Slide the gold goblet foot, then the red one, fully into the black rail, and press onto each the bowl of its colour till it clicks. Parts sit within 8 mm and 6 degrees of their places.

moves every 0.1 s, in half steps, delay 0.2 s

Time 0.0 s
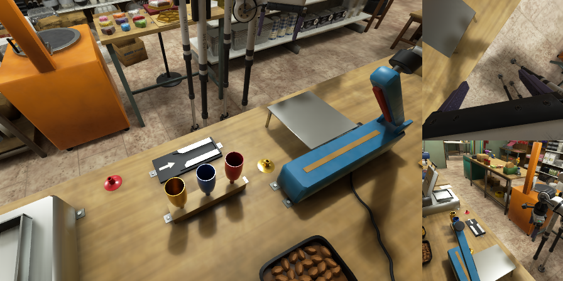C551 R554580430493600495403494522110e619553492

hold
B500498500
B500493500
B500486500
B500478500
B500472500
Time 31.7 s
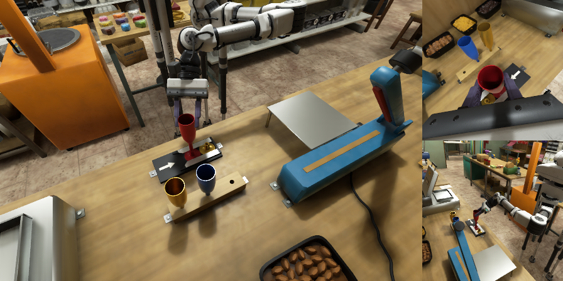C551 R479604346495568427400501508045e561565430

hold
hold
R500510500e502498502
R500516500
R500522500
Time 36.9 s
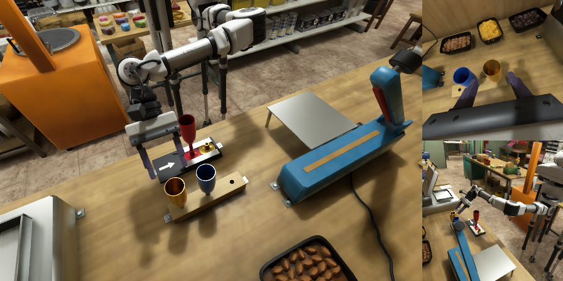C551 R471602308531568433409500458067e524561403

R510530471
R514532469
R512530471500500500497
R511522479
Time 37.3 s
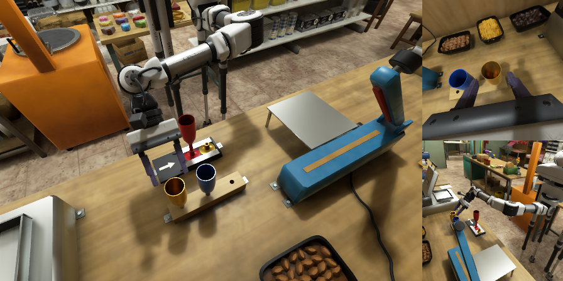C551 R473605304532569434410500457064e522563401

R507514485
R506508494
hold
R500500500
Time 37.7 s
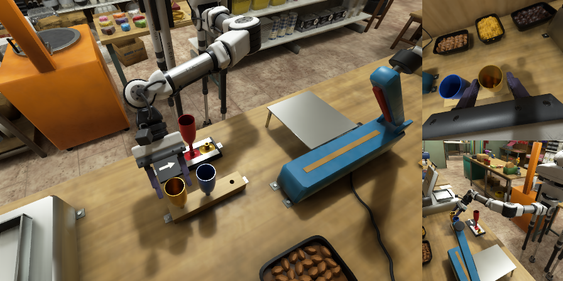C551 R475610299532569434410500457061e521566400

R500500500500502500460
R500500500500502500460
R500500500500500500460
R500500500500500500460
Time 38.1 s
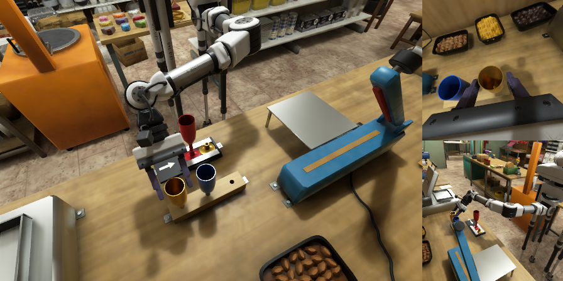C551 R475611299531569434410500457061e521567400

R500500500500500500460
R500500500500500500490
R500500500500500500490
R500500500500500500490
R500500500
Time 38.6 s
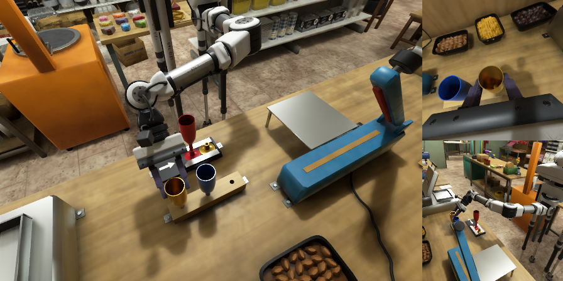C551 R475611299531569434410500457045e521567400

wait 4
R500488500
R500476500
R500454500
R502440498
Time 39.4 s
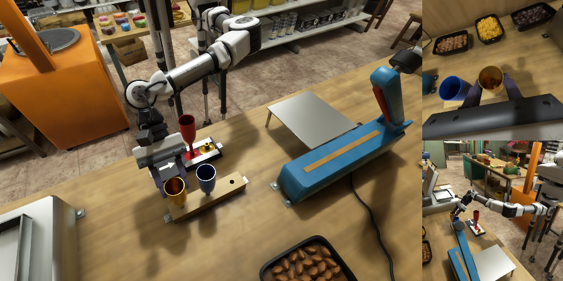C551 R475609299531569434410500457045e521566400

R506432494
R511438487
R513450485
R511468489
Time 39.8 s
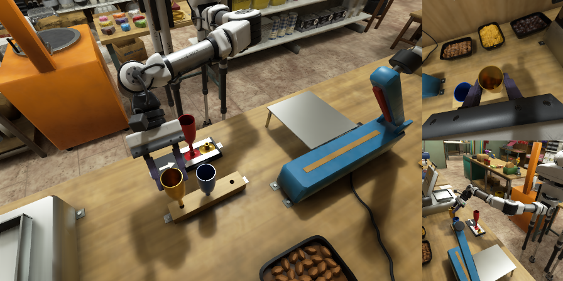C551 R476598298531569434410500457045e521561401

R506484494
hold
hold
hold
